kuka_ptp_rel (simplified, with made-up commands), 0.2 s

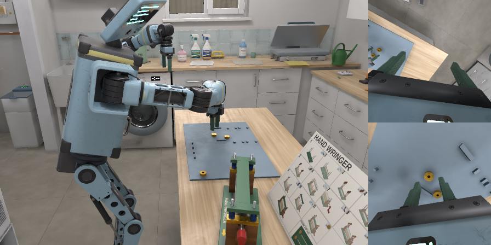R joints 95 8 -89 65 -101 84 -70, 551 -25 68, 0 0 -100, 79 62 0, 44. L joints 122 63 -79 117 -73 108 -122, 388 304 335, 0 0 -100, 0 100 0, 110. Torso joints 471. Base. Camera -57 -1338 689, 29 88 -38, 95 -32 -1

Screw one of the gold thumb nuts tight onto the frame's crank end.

R: PTP_REL {A1 -1.62, A2 -0.48, A3 -0.81, A4 -1.06, A5 -0.99, A6 -1.69, A7 -0.24}
